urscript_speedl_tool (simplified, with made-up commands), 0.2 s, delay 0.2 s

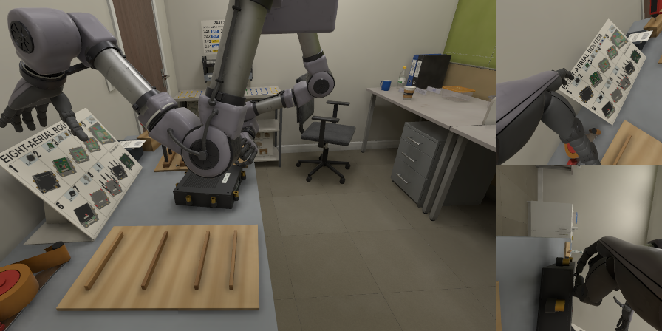R -56 440 830, -60 49 -63, 58 -28 -77, 0, tips 15 37 108, 22 54 109, 5 44 66, -12 41 60, -27 38 53. L -410 196 521, 0 100 0, 89 0 -46, 96, tips 15 37 107, 29 -132 104, 5 -133 105, -19 -133 101, -45 -125 82. Base. Camera 1366, -2 47 88, 100 3 0

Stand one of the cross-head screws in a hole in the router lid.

right: speedl(in_tool([-0.001, -0.001, 0.003, 0.00, 0.00, 0.00]), a=5)
right: rq_move(255)
right: set_thumb([0.000, 0.000, 0.000])
right: set_index([0.000, 0.000, 0.000])
right: set_middle([0.000, 0.000, 0.000])
right: set_ring([0.000, 0.000, 0.000])
right: set_little([0.000, 0.000, 0.000])
left: speedl(in_tool([0.000, 0.000, 0.000, 0.00, 0.00, 0.00]), a=5)
left: rq_move(0)
left: set_thumb([0.000, 0.000, 0.000])
left: set_index([0.000, 0.000, 0.000])
left: set_middle([0.000, 0.000, 0.000])
left: set_ring([0.000, 0.000, 0.000])
left: set_little([0.000, 0.000, 0.000])
set_base([0.000, 0.000, 0.00])
